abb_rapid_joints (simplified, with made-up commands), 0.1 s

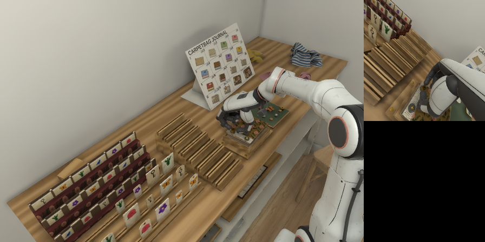R joints 44 4 111 24 57 -93, 509 -275 867, -1 -1 -100, 98 18 -1, 8, tips 24 45 155, 25 88 156, 9 61 106, -14 57 94, -30 55 84. Torso joints 326. Base. Camera 92 474 1634, 52 -56 -65, -75 -66 -3
MoveAbsJ [44.4,3.9,110.9,24.3,57.4,-93.0], v10, fine, tool0;
g_MoveTo 8.0;
Set_thumb [24.3,45.4,154.9];
Set_index [24.9,88.2,156.2];
Set_middle [9.1,61.3,105.6];
Set_ring [-14.2,56.6,93.7];
Set_little [-30.4,55.3,84.2];
Set_torso [325.8];
Set_base [0.0,0.0,0.0];

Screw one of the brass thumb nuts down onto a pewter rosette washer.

MoveAbsJ [46.1,11.2,102.3,19.8,74.5,-115.0], v400, fine, tool0;
g_MoveTo 7.8;
Set_thumb [24.3,45.5,154.9];
Set_index [24.6,87.8,156.0];
Set_middle [9.1,61.4,105.8];
Set_ring [-14.3,56.6,93.5];
Set_little [-30.8,55.8,84.3];
Set_base [0.1,0.0,0.0];
